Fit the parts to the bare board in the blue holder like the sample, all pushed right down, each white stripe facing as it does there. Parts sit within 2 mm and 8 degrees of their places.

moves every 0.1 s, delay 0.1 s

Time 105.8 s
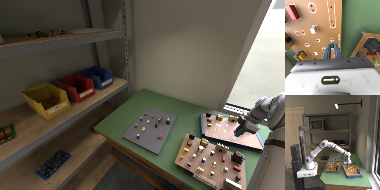C532 R637649368480598506467499406011e592552302

hold
hold
hold
R499503500
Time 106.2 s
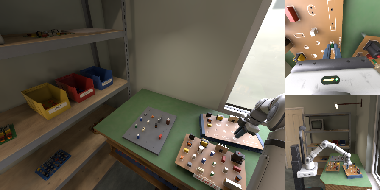C532 R638650368480598506467499406011e592552302

R498506500501499500500
R498508500
R499507500
R500506500
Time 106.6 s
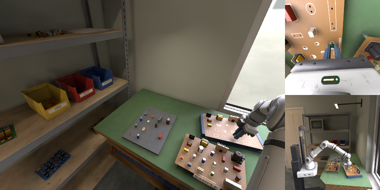C532 R637652368480598507468500405011e592553303

R500506500
R500504500
hold
hold
R500502500500500500521
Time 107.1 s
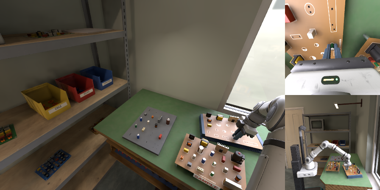C532 R637654368480598507468500405011e593553303

hold
hold
hold
hold
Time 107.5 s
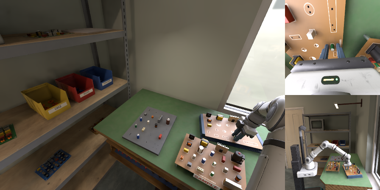C532 R637654368480598507468500405030e593553303

hold
R500494500
R500483500
R491475500
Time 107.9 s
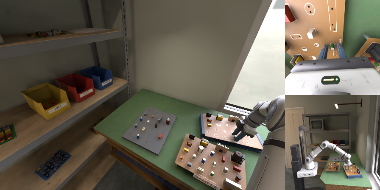C532 R637651368480598507468500405032e592552302

R474472500499501499500
R456477501499502498500
R442486502499502498500
R436494502499502498500
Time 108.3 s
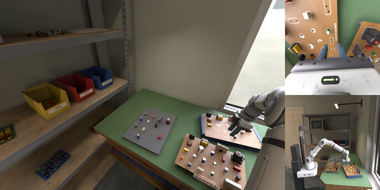C532 R621642369482598507466500406032e581542299

R434497502498502498500
R434498502498502498500
R435499502499502498500
R435501502499503498500
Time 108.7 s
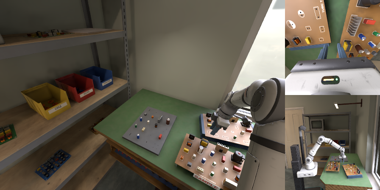C532 R597641370486599505463499407032e569536296

R434501502499503498500
R434502502498503498500
R435502502498503498500
R435502502499503498500
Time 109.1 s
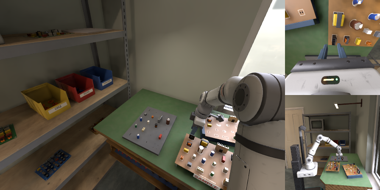C532 R569642371490599503459499409032e556532294

R434502502499502497500
R434502502499502497500
R435503502499503498500
R435503502499503498500
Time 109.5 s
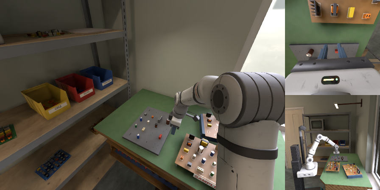C532 R538643373495600502455500411032e542531295

R435504502499503498500
R435505502499502498500
R435506502499502498500
R439506502499502499500
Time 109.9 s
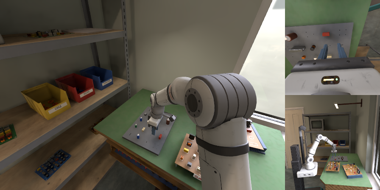C532 R514645374499600501452500412032e532533297

R447508502499502499500
R462511501
R478514501
R491513501
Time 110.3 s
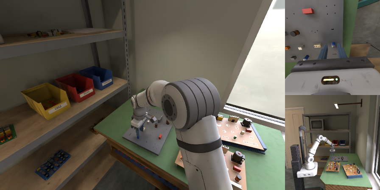C532 R494649375501600499450500413032e522538302

hold
hold
hold
hold
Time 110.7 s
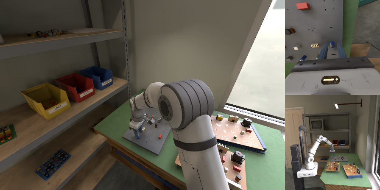C532 R493652375500600500450500413032e520540304

R498503501
R497507501
R497512501
R499515500
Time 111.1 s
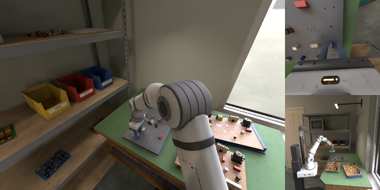C532 R492654375500600500450500413032e519541305

R500514500
R500510500
R500505500
hold
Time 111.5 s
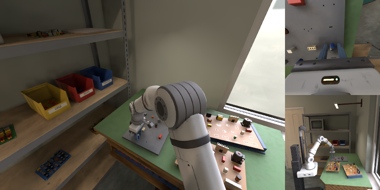C532 R492659375500600500451500413032e518543307

hold
hold
R501500500500500500468
hold
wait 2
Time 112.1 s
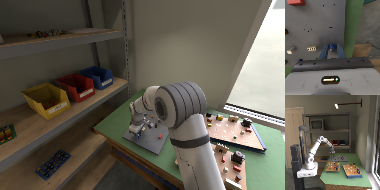C532 R492659375500600500451500413024e518543307

hold
hold
R500494500
R500485500
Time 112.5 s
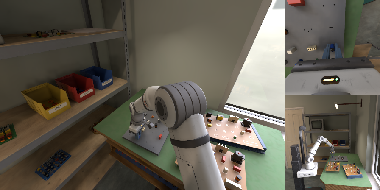C532 R492659375500600500451500413014e519543307

R509478500500502500500
R526476501500506500500
R544480502500510500500
R556486504500513500500
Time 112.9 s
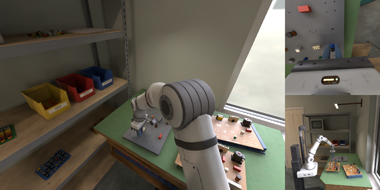C532 R499650376500600500446500416014e525538302

R561492504500515500500
R563494504500517500500
R563495504500518500500
R563495503500519499500
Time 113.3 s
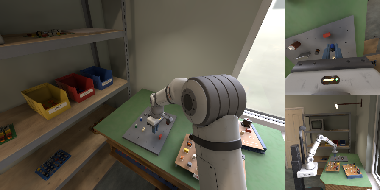C532 R525647377499600500428499431014e536535301

R563496503500520499500
R563496504500520499500
R563496504500521500500
R563496504500521500500
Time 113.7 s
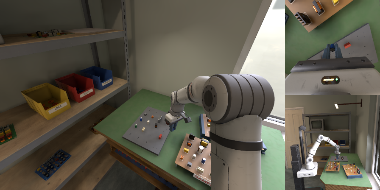C532 R551645378499600500411499454014e547535301

R563496504500521499500
R563497504500521499500
R563497504500521499500
R563497504500520499500
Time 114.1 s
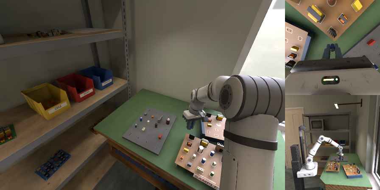C532 R575644379499600500402499480014e556537302

R563499504500519500500
R563500504500518500500
R563501504500518500500
R562502504500516499500
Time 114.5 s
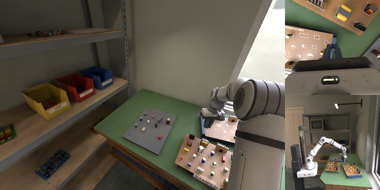C532 R601643380499600500400499508014e568542305

R557505503500514499500
R549508503500511499500
R535511502500508499500
R519514501
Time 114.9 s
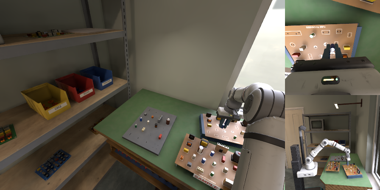C532 R627646382500600500405500530014e582552310

R507511501501501500500
R501506500
hold
hold
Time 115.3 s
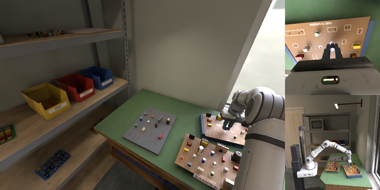C532 R630650382500600500405500532014e583553310

R500499500
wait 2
R501503501
R501506501499501500500
R501507500
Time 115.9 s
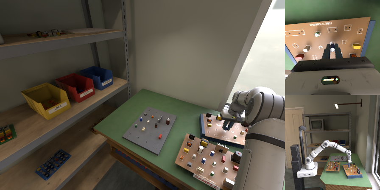C532 R631650382500600500405500532014e584554311

R500506500
R500506500
R500507500
hold
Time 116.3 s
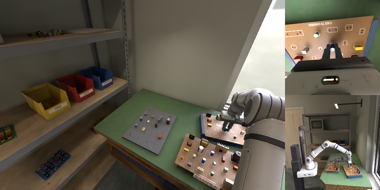C532 R631653382500600499406500533014e584555312

hold
R500501500500500500514
hold
hold
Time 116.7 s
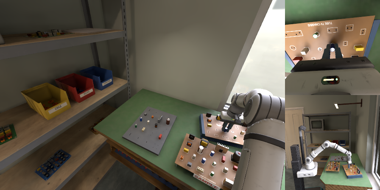C532 R631654382500600499406500533019e584555312

R500500500
R500498500
R500490500
R498479500
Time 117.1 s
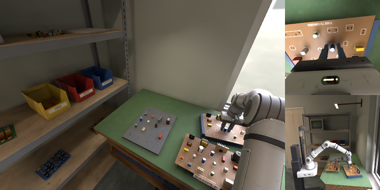C532 R631654382500600499406500533028e584555312

R492468499
R482465498500501500500
R463473497
R447486496500502500500
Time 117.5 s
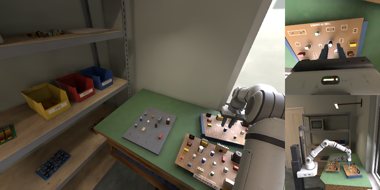C532 R627643382500600500406500533028e581550309

R439496495500503500500
R438500495500504500500
R438503495500504500500
R438505495500503501500
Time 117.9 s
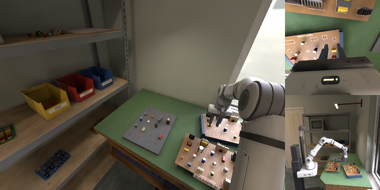C532 R604639380500600500407500537028e568541304

R438506495500503501500
R438507495500504501500
R438508495500504500500
R439508495500504500500
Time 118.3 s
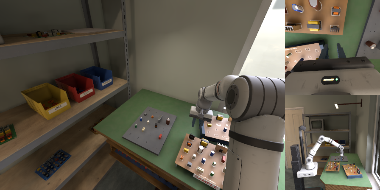C532 R574642378500600500410500543028e554535300

R439507495500503501500
R439507495500503501500
R439508496500503501500
R441510496500503501500
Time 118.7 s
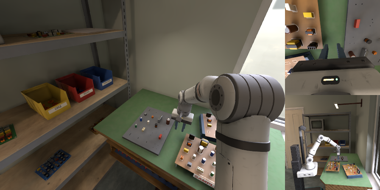C532 R548646377500600500412500547028e543534300

R449511496500503501500
R459512496
R474514498
R488514499
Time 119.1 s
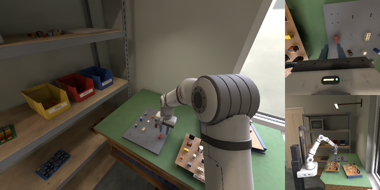C532 R530650376500600500413500550028e537535301

R497509500
R500503500
hold
hold
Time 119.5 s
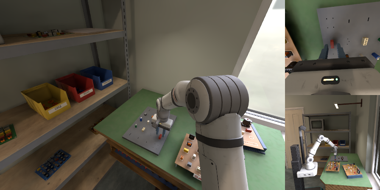C532 R527654376500600500413500550028e535537303

R500504500
R500508500
R500511500
R501510499
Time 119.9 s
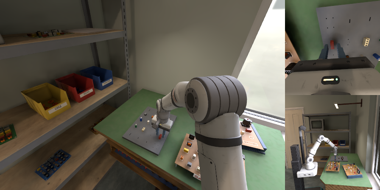C532 R527656376500600500413500550028e535537304

R500508499
R500506500
R500504500
hold
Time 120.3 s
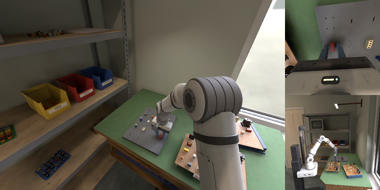C532 R527659375500600500413500550028e535539306

hold
hold
R500500500500500499472
hold
hold
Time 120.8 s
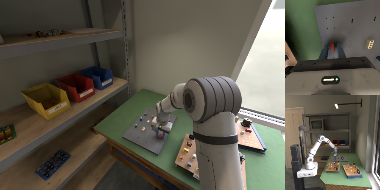C532 R527660375500600500413500550026e535539306

hold
hold
hold
R500494500
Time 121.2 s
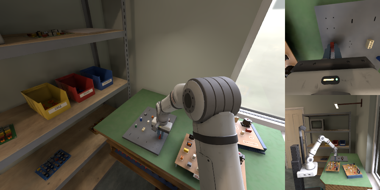C532 R527660375500600500413500550011e535539306

R500484500
R510475501
R527471503
R545475506500499500500
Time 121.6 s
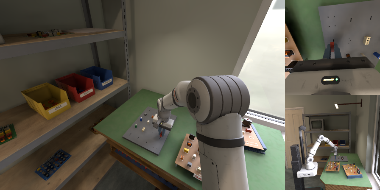C532 R532651376500600500413500550011e538536302

R557482507500498500500
R563489508500497500500
R565492509500497500500
R565494508500497499500
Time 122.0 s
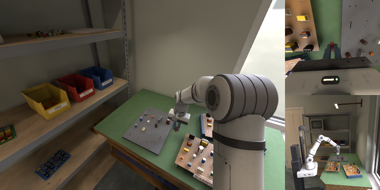C532 R554645378499600500412499547011e545535301

R565495508500497499500
R566495508500497499500
R566496509500497499500
R565496508500497499500
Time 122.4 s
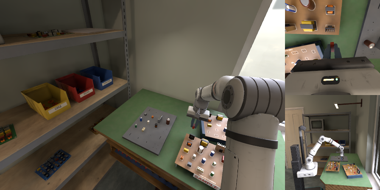C532 R585643382500600500409500542011e560539304

R565496508500497500500
R565497509500497500500
R565498509500497499500
R565499509500497499500
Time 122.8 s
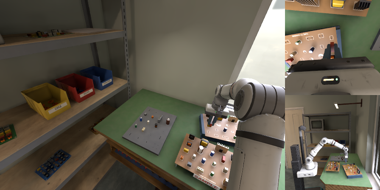C532 R612642385500600500408500538011e573547309

R566500508500497499500
R566502508500497500500
R564504508
R559508508501498499500
